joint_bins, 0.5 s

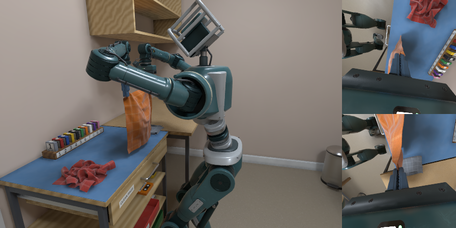R joints 114 39 -83 108 -65 104 -16, 379 -134 1129, -1 0 -100, 100 -1 -1, 3. L joints 118 36 -87 108 118 -100 -14, 373 113 1129, 0 -1 -100, 100 0 0, 2. Torso joints 378. Base. Camera -139 973 1303, 31 -91 -27, -95 -31 -2

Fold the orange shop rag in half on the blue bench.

128 128 128 128 128 128 128 0 128 128 128 128 128 128 128 2 128 128 128 128
